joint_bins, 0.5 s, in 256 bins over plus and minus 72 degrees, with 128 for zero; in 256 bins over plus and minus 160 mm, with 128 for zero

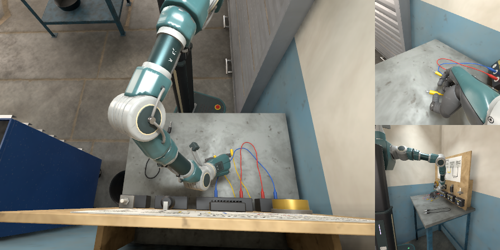R joints -34 82 -25 81 165 -41 -101, 236 -429 855, -21 28 -94, 82 58 0, 12, tips 18 28 106, 18 66 108, 6 44 74, -10 40 66, -22 39 60. Torso joints 866. Base. Camera 232 -627 1705, -18 32 -93, 93 36 -5

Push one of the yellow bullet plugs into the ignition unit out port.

129 123 131 123 120 124 133 31 128 128 128 128 128 128 128 128 128 128 128 128 128 128 128 128 128 128 128
